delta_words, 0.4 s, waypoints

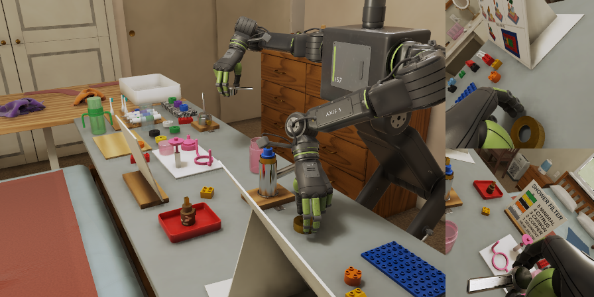R 13 323 1318, -1 100 0, -66 -1 -75, 30, tips 15 24 124, 23 69 125, 6 68 126, -10 43 56, -22 42 50. L 176 519 827, 0 100 0, -10 0 100, 67, tips 15 -6 124, 24 -88 125, 7 -88 125, -10 -40 66, -21 -39 59. Base. Camera 546, -1 37 93, 100 4 0

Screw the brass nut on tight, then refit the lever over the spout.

R right 0 close 15t502527491i498487496m500487495r500500500l501499501 L down 8 tipaway 0 close 2t500497500i500503500m500503500r500500500l500500500 B500500500
